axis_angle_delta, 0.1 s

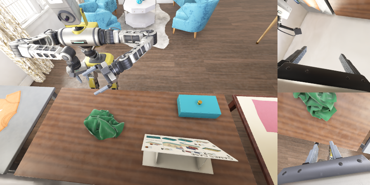R 367 76 1069, 0 0 -100, 44 -90 1, 38. L 506 216 1206, 58 -80 -13, 72 59 -36, 109. Base. Camera 879 511 1674, -57 -9 -82, -7 100 -6

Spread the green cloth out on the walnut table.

right position: 0.0 0.0 0.0; rotation: -0.78 0.55 -0.31 0.1
left position: 5.0 3.6 -1.5; rotation: -0.68 0.55 0.48 35.4
base: 0.0 0.0 0.0
